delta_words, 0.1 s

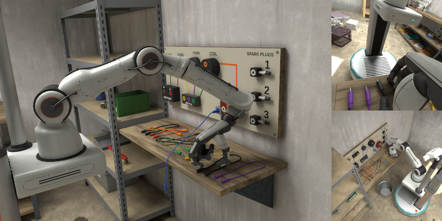R 139 535 1075, -3 95 -31, -99 1 10, 28, tips 23 32 155, 23 102 156, 9 62 106, -14 57 94, -30 55 85. Base. Camera 1315, -2 26 97, 100 7 0

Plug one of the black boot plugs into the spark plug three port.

R left 2 down 1 near 2 open 1t500500500i500500500m499500500r500501500l500501499 B500500500
